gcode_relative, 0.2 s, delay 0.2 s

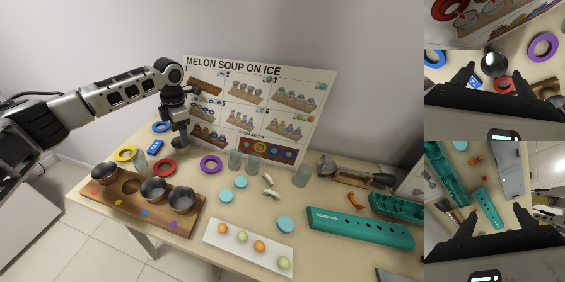R 293 -362 162, 0 0 -100, -96 27 0, 79. L 530 198 76, 0 0 -100, -77 -63 0, 83. Base. Head 10 42. Camera 122 15 441, 73 13 -67, 17 -98 0

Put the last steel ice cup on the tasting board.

T2 G91 G1 X-0.6 Y0.0 Z-11.6 A-0.4 B-0.5 C0.0 S82.7
